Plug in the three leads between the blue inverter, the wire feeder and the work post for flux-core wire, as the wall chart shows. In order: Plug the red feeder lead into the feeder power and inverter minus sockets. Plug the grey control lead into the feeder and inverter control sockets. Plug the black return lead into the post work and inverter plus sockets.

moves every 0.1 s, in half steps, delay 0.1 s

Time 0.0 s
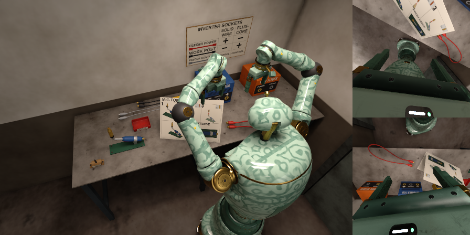C547 R600685473500600500416500446110e665659474 L540687453499600501584500553110e502652395

hold
E510497
E536489
E568479
E592471
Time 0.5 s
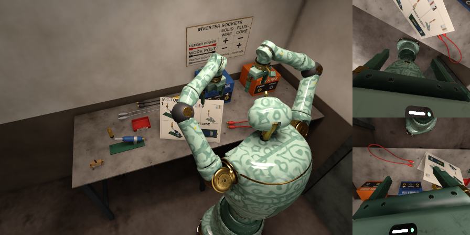C547 R600685473500600500416500446110e665659474 L540687454499600501584500554110e502652395

L500500498 E597469
R501500498 E581475
hold
R501498498 L500498500
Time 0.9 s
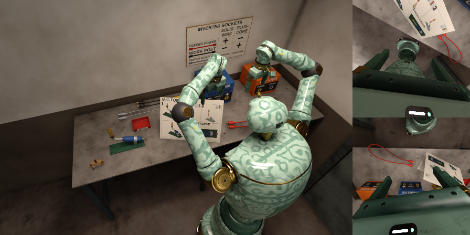C547 R600685473500600500416500446110e665659474 L540687453499600500584500554110e502652395

hold
hold
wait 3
E501503
E500517
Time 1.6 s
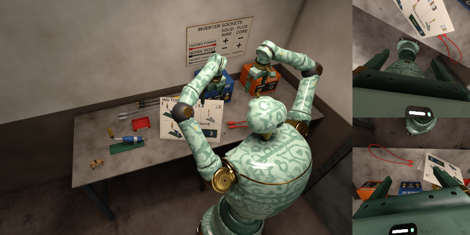C547 R600685473500600500416500446110e665659474 L540687454499600501584500554110e502652395

E500535
E500542
E500533
hold
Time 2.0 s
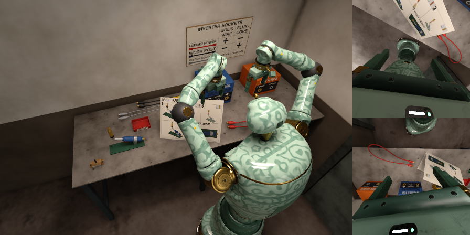C547 R600685473500600500416500446110e665659474 L540687454499600501584500554110e502652395

hold
hold
hold
hold
hold
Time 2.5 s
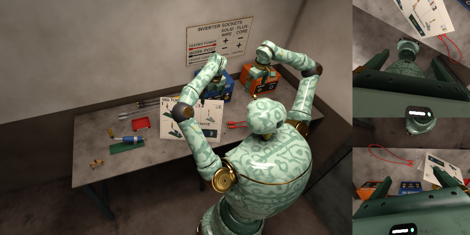C547 R600685473500600500416500446110e665659474 L540687454499600501584500554110e502652395

R497514512500508500500 L497506501497492501460
R491532530500518500500 L492512502493480503460
R483556553500530500500 L484524507488466504460
R478574569500542500500 L479532508484456507475
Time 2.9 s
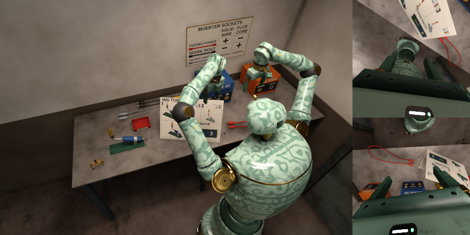C547 R598691479501600500410500457110e664663478 L538690454498600495576505565066e503653397

R475588581500550500500 L476538508480448506500
R473592584502552501500 L477540509477442502500
R473590584501552503500 L477542509477440499500
R474584578501548503500 L477540509478442498500
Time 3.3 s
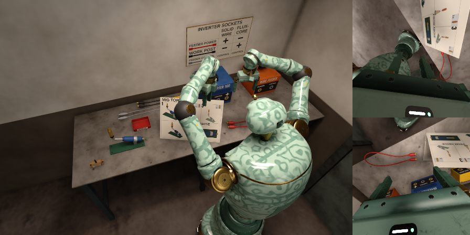C547 R592711497500600499400500494110e661674485 L533699457502598479542519589045e504657403

R482564559502536501500 L479540508479444496500
R488540537502522501500 L480540509480444494500
R494518517502512501500 L479540511479444492500
R498504503 L481538512481444488500
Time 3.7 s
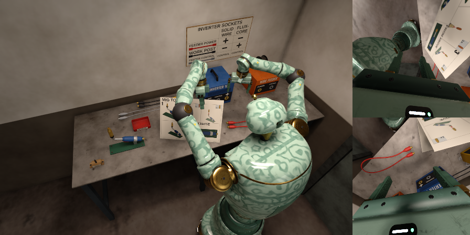C547 R589721506500600499401500513110e658679488 L528708459518593467503533594045e501666408

L483538513482444487500
L483538515485446486500
L482538517489448484500
L485534516491452485500
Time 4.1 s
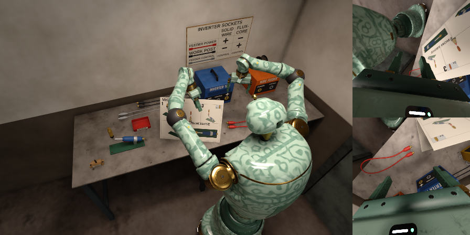C547 R589721506500600500401500514110e658679488 L525716463541586469470545584045e492677409

L488524511493464489500
L494514506496478491500
L499506502499490494500
L500502500
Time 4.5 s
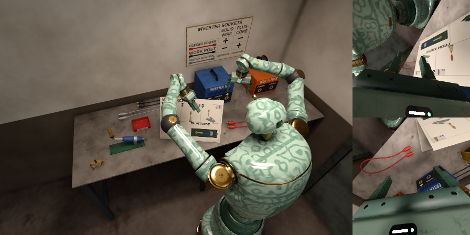C547 R589721506500600500401500514110e658679488 L523720465553581475459550576045e487683407

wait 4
L501498498
R501498498
hold
hold
L501498498
hold
R501494498 L501494498
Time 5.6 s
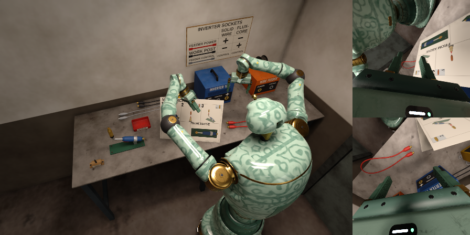C547 R589721506500600500401500514110e658679488 L523720465553581475459550576045e487683407

R502480497e500480496 L500480496502500501500e502486497
R500464496e502458489 L502464497e508470495
R500450496502500501500e500444486 L503450495e514456497
R502444497e497444486 L502448497e517454499
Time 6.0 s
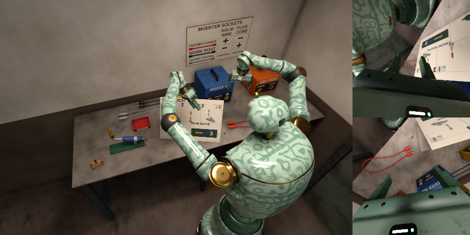C547 R589714505500600500401500514110e658672486 L523713464552582476458550576045e489677406

R500448500e497448489 L500450500e517456499
R500454500e497450489 L500454500e519456500
R501464498e498458492 L500464500e514464500
R500462500e498458492 L500464500e513464501
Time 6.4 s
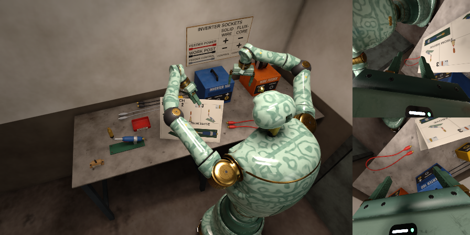C547 R589704506500600500401500514110e657661484 L523703464553582476458550576045e492668406

R499464502e495456492 L500464500e515462502
R500472500e497462493 L500472500e511466502
Re499478497 L500488500e506482502
R500498500500500500500
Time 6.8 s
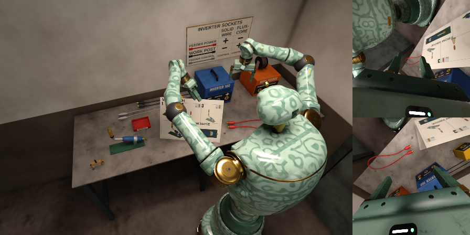C547 R589698506500600500401500514110e657653483 L523697464553582476458550576045e495662406

hold
hold
hold
hold
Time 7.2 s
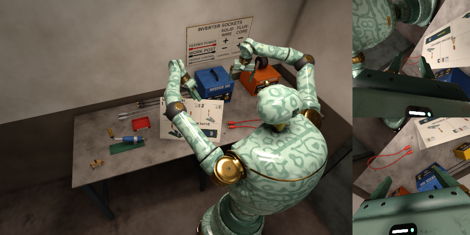C547 R589699506500600500401500514110e657653483 L523697464553582475458550576045e495662406

B502503496
B506508489
B510513482
B514518475
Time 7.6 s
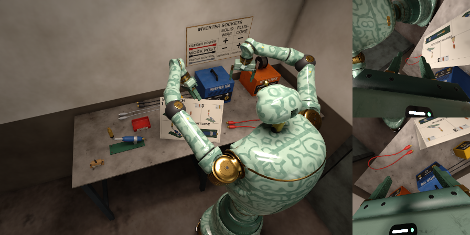C547 R590699507500600500401500517110e656653481 L522697467552582474461550577045e492662410

B518523469
B520526464
B522528461
B523529459
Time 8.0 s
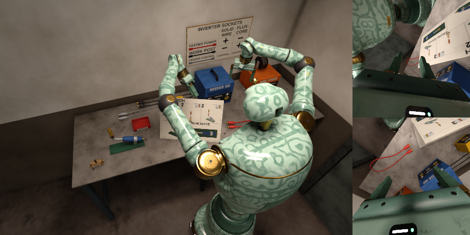C547 R590699508500600500404500527110e654653476 L519697476549582469469550581045e483662422

B523528460
B522527462
B519525466
B516521471
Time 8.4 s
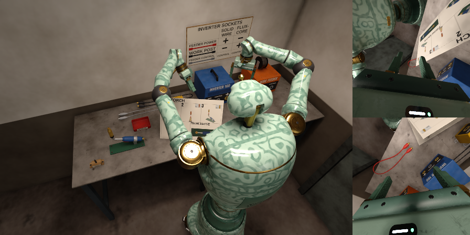C547 R591699511500600500407500538110e651653471 L516698487545581463479550584045e475662437

B512516478
B508510485
B504505493
B504508491
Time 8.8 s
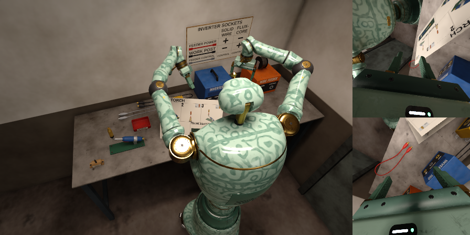C547 R592699512500600500409500542110e650653469 L516697491543581461483550585045e472662444

B507519478
R494498498 B512533461
B517544449
B520550442
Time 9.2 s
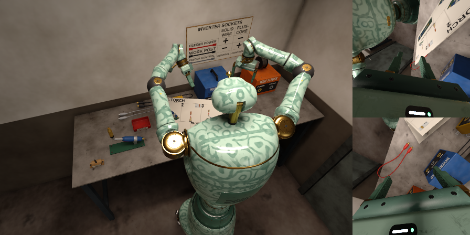C547 R592698509500600500414500551110e645653461 L515697497539582457492550586045e466662454

B520551439
B519547443
B516539453
B510527468
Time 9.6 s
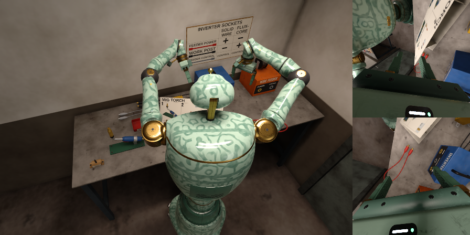C547 R591698505500600500424500565110e636653449 L513697506531581451506550587045e459662472

B504513486
hold
hold
hold
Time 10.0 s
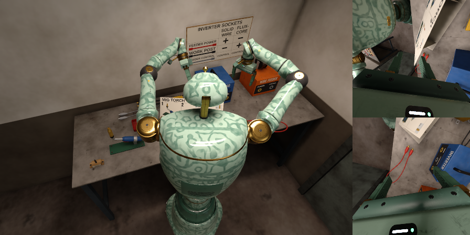C547 R592698504500600500426500567110e635653447 L514697507530582450508550586045e458662475

hold
hold
hold
L502498498
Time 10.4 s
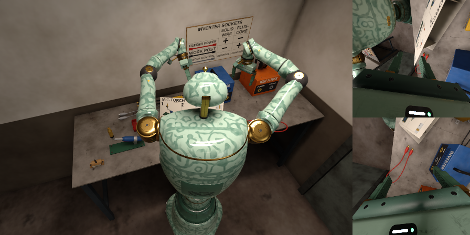C547 R591699505500600500426500567110e635653448 L513697507530582450508550586045e457662475

hold
hold
L500518496500500500505
L502538492
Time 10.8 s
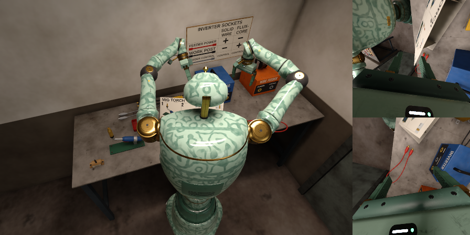C547 R591698505500600500426500567110e635653447 L513699507530582450508550586050e457662475

L504562490
L504578490
L504586488
L504584488
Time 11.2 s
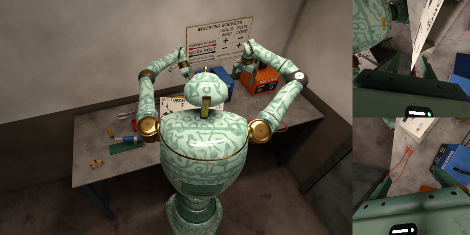C547 R592699505500600500426500567110e635653447 L514715505530581450508550586050e452672477

L506580486
L508574486498498500500
L509560482
L511546480
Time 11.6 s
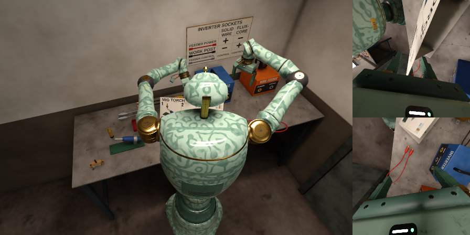C547 R592699505500600500426500567110e635653447 L516731502530581449508551586050e450681477

L511534480502500500500
L509526482502500500460
L506516488500500500460
L502508494500500500464
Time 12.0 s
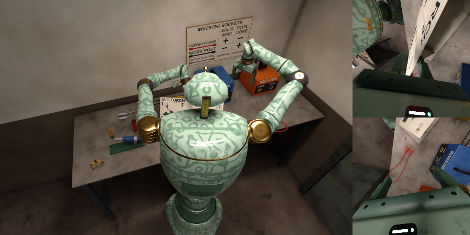C547 R592699505500600500426500567110e635653447 L518737499530581450508550586009e449685477

hold
hold
L500498498
hold
hold
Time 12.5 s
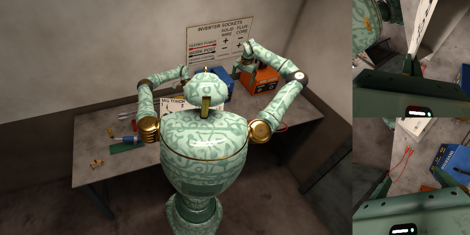C547 R591699505500600500426500567110e635653447 L518738498530581450508550586003e449685477

L500490498
L500478498
L500456500
L500434500498500500500
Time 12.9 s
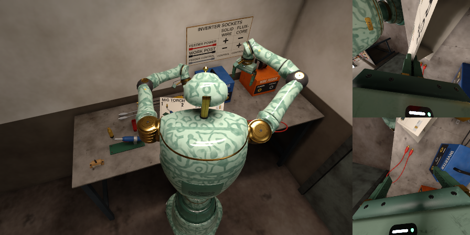C547 R591699505500600500426500567110e635653447 L518733498530581450508550586003e449683477

L502412500
L502396500
L502386500
L500384500
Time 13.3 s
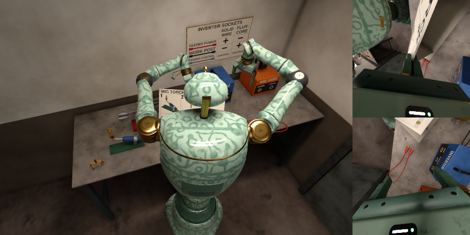C547 R592699505500600500426500567110e635653447 L518712499529581450507551586003e450671476

L500382498
L502382498
L502386500
L502394500
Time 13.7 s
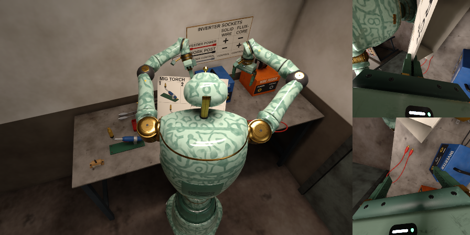C547 R591699505500600500426500567110e635653447 L518687499529581449508551586003e456657473

L500418500
L500444500
L500472500
hold
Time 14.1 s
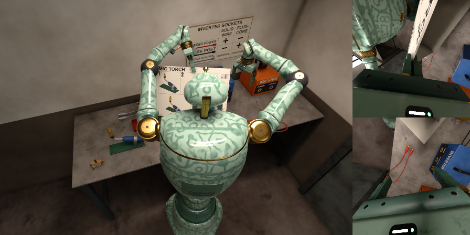C547 R592699505500600500426500567110e635653447 L519674499530581450508550586003e461650470

hold
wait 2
L498500496
L498500496498500500500
hold
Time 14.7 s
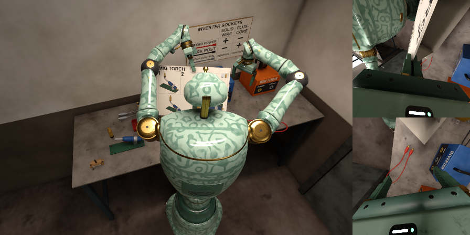C547 R592699505500600500426500567110e635653447 L518675499530581450507550586003e461650470

hold
B500501500
B498506505
L498498498 B495516513
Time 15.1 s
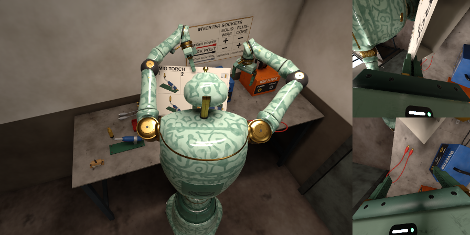C547 R591699505500600500425500567110e633653448 L518675499530581450507551586003e459650470

B492527521
B490536528
B488541532
B487543534
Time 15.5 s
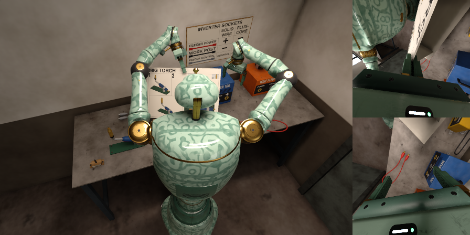C547 R569699506500600500421500561110e613653452 L497675495533581452501551586003e438650460

B488540532
B489536528
B492528521
B495517513
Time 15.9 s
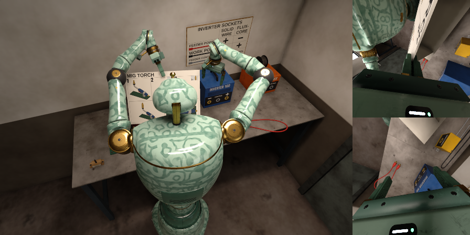C547 R542698505500600500416500554110e592653455 L470675487538581455494551586003e417650449

B498508507
B499511508
B498521516
B497532524
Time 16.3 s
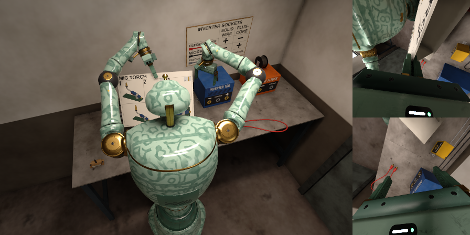C547 R535699505499600500414499551110e584653457 L464675485538581456491551586003e409650444

B495541531
B494546534
B495545533
B496541530
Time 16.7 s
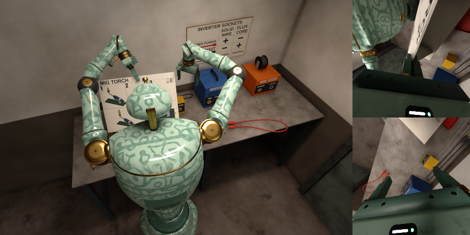C547 R502698502500600500410500543110e557653460 L433675476543581460483551585003e384650431

B496533525
B497522517
B499510508
hold
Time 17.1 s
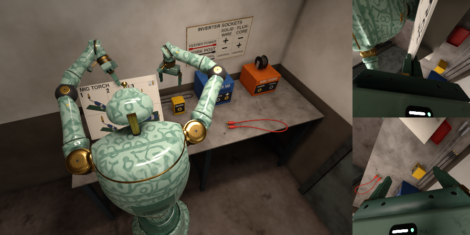C547 R482698499500600500407500537110e543653461 L415675469546581463478551583003e372650422

hold
hold
hold
hold
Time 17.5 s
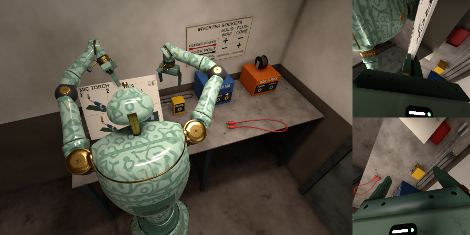C547 R483699500500600500407500537110e543653461 L416675469545581463478551583003e372650423

hold
hold
L485498501498492499500
L462498500498482499500
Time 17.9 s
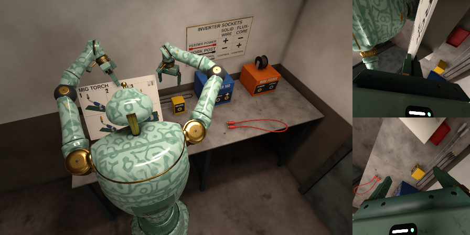C547 R483699500500600500407500537110e543653461 L416675469545581463477551583003e371650422

L437496500500470500500
L417496502500460500500
L408496503498456499500
L408496503498456499500
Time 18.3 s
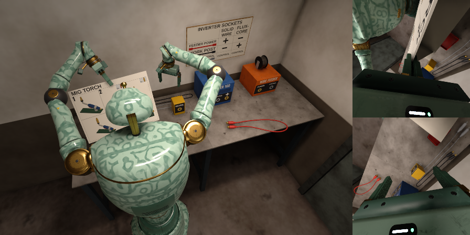C547 R483699500500600500407500537110e543653461 L401675470553581476457550575003e356652415

L408498505498456499500
L406498505500456500500
L406496505500456500500
L406496505500456500500
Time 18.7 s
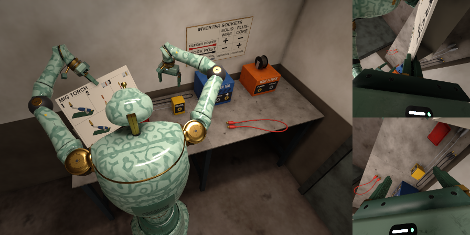C547 R483699500500600500407500537110e543653461 L381674472558581496434550556003e344655405

L406496505498454499500
L406496505497454501500
L406498505499456502500
L406498505500456500500
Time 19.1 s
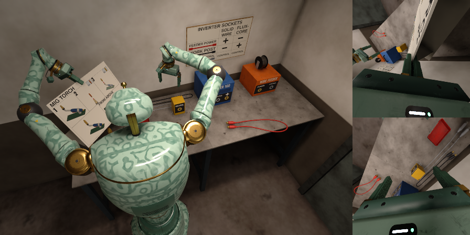C547 R483699500500600500407500537110e543653461 L360674473556582515419550529003e337656398

L404496504500454500500
L404496504500456500500
L402498503500456500500
L405498502500456500500
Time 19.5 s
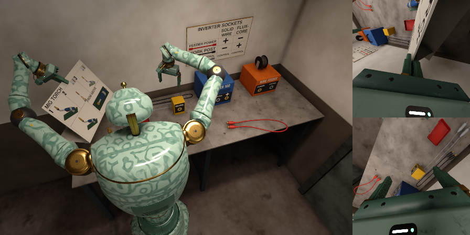C547 R483699500500600500407500537110e543653461 L338674475547582534413550501003e334657393

L411502502500458500500
L423510502500464500500
L451530501498478499500
L477546499498490499500
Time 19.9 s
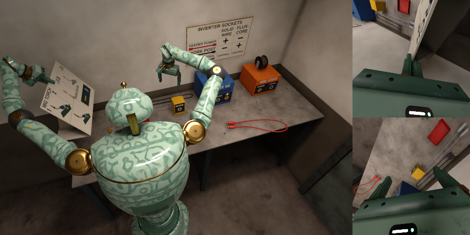C547 R483698500500600500407500537110e543653461 L320676476535582546417550475003e333659392

L494556498
L501560496
L503562497
L503562497
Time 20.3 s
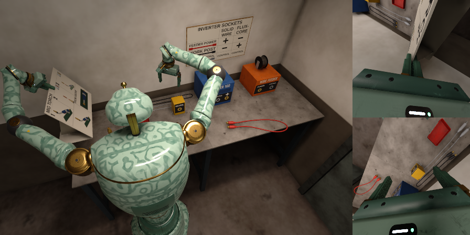C547 R483699500500600500407500537110e543653461 L318689476534582547417549473003e328667387

L501560496
L501560496
L501560496
L501560496
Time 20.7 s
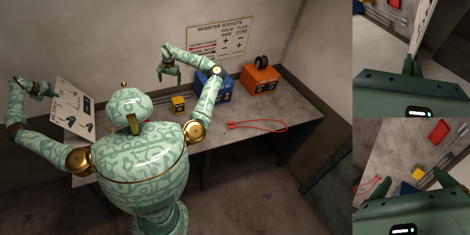C547 R483699500500600500407500537110e543653461 L318703476534582547417550473003e326673384

L501562496
L501562496
L501560496
L501560496
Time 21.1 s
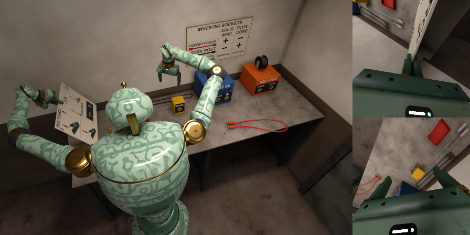C547 R483699500500600500407500537110e543653461 L318717476534582547417550473003e324680383

L501560496e499520496
L501558496e500518494
L501550498e501518496
L501542498e503516499
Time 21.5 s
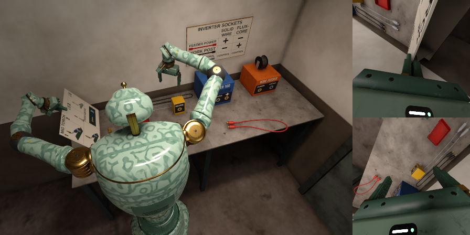C547 R483699500500600500407500537110e543654461 L318730476534582547418550473003e324684382

L501528498
L501516496
L501512496
L501508498
